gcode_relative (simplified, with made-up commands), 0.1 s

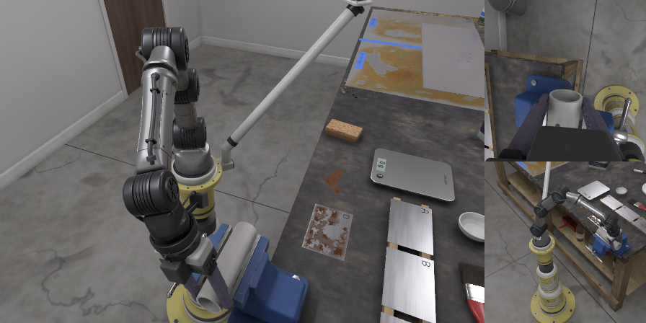R 487 -96 125, 21 21 -96, -67 -68 -30, 48. Camera 758 -152 663, -70 29 -65, 38 92 0

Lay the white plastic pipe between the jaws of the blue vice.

G91 G1 X0.6 Y-0.3 Z-9.9 A0.0 B0.0 C0.0 S38.6
